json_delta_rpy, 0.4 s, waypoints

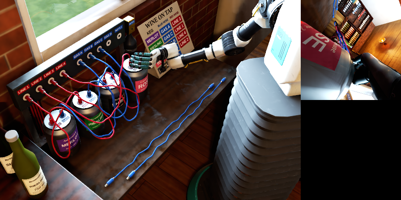R 512 -397 224, 99 -10 13, 7 98 18, 7, tips 14 37 124, 26 58 126, 2 59 127, -12 50 122, -28 52 110. Base. Camera 668 773 1187, -14 -68 -72, -98 19 1

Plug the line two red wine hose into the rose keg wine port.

{"arm": {"position": {"x": -0.3, "y": 0.3, "z": -3.1}, "rotation": {"roll": 0.0, "pitch": 0.2, "yaw": -0.1}, "grip": 0.00, "thumb": {"thumb_x": 6.1, "thumb_y": 36.9, "thumb_z": -19.9}, "index": {"index_x": -6.3, "index_y": -22.3, "index_z": -10.1}, "middle": {"middle_x": 2.2, "middle_y": -15.2, "middle_z": -7.3}, "ring": {"ring_x": 0.0, "ring_y": -0.1, "ring_z": 0.0}, "little": {"little_x": 0.1, "little_y": 0.0, "little_z": 0.0}}, "base": {"forward": -0.1, "left": -0.1, "turn_left": 0.0}}
